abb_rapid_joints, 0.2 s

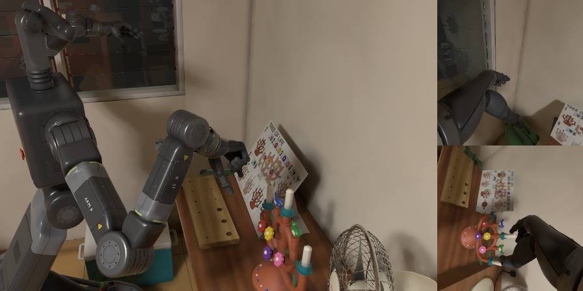R joints 3 63 48 119 79 -101 -36, 331 -490 421, 28 -35 -89, 78 62 1, 40, tips 15 9 125, 15 84 126, 6 44 74, -10 40 66, -21 39 60. L joints 28 86 19 136 68 -79 95, 383 333 577, 65 -39 -66, -70 -64 -32, 96, tips 15 12 123, 21 -106 124, 4 -106 125, -13 -107 122, -28 -104 102. Torso joints 368. Base. Camera -118 -1155 971, 45 75 -49, 86 -51 1
T_ROB_R: MoveAbsJ [3.0,62.8,47.5,119.5,78.9,-100.9,-35.6], vmax, fine, tool0;
T_ROB_R: g_MoveTo 40.2;
T_ROB_R: Set_thumb [14.9,8.8,124.5];
T_ROB_R: Set_index [15.0,84.5,125.8];
T_ROB_R: Set_middle [5.7,43.5,74.2];
T_ROB_R: Set_ring [-9.7,40.3,65.8];
T_ROB_R: Set_little [-21.1,38.7,59.7];
T_ROB_L: MoveAbsJ [28.1,86.4,19.5,136.1,68.1,-79.4,95.4], vmax, fine, tool0;
T_ROB_L: g_MoveTo 96.0;
T_ROB_L: Set_thumb [15.0,12.0,123.1];
T_ROB_L: Set_index [21.1,-105.6,124.2];
T_ROB_L: Set_middle [3.9,-106.2,125.3];
T_ROB_L: Set_ring [-12.6,-106.9,121.5];
T_ROB_L: Set_little [-28.1,-104.4,102.2];
Set_torso [367.7];
Set_base [0.0,0.0,0.0];

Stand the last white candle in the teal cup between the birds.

Stop;
